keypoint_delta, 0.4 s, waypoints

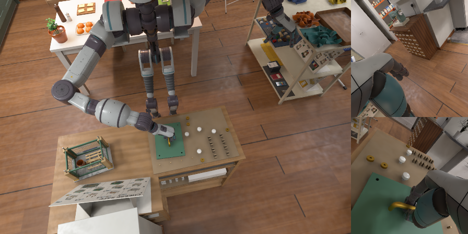R -95 1170 550, 0 100 -1, 99 0 -13, 0, tips 21 54 152, 33 66 154, 9 66 154. L 573 801 978, 1 100 0, -96 1 27, 119, tips 22 14 152, 30 -130 154, 6 -130 154. Base. Camera 1210, -3 86 52, 100 4 0

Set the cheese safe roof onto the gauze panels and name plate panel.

R500498500t502515494i499493497m499494497 L500500500 B500500500
